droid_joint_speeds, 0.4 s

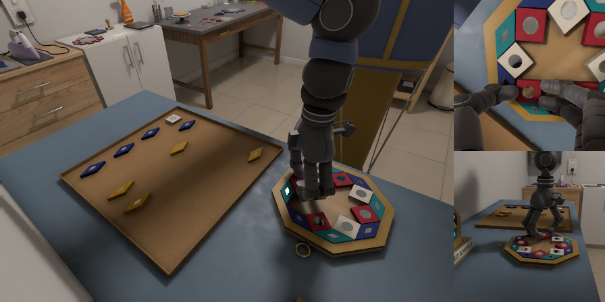R joints 103 26 -114 111 -69 4 139, 687 -65 27, 0 0 -100, 83 56 0, 33, tips 0 -29 159, 15 27 160, -15 27 160. Torso joints 639. Camera 1103 -26 461, -67 -38 -64, -46 89 -5

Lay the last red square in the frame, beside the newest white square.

[-0.01, 0.01, 0.00, 0.01, 0.00, -0.01, 0.00, 0.88, 0.000, 0.000, 0.000, 0.000, 0.000, 0.000, 0.000, 0.000, 0.000, 0.000]
